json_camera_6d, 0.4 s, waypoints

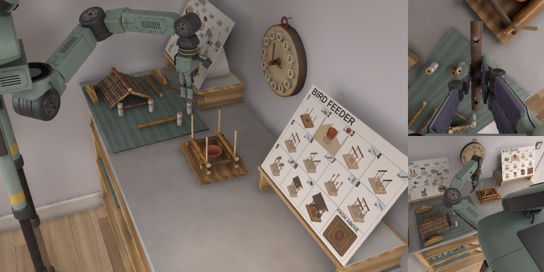R -55 -157 1607, -1 82 58, -41 52 -75, 14. Base. Camera 982, 1 -82 -57
{"arm": {"position": [-0.055, -0.157, 1.607], "rotation": [0.911, 0.246, -0.330, -0.411, 0.520, -0.749], "gripper": 0.014}, "base": [0.000, 0.000, 0.000]}

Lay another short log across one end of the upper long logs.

{"arm": {"position": [0.014, -0.095, 1.495], "rotation": [0.999, -0.017, 0.040, 0.043, 0.573, -0.819], "gripper": 0.008}, "base": [0.000, 0.000, 0.000]}
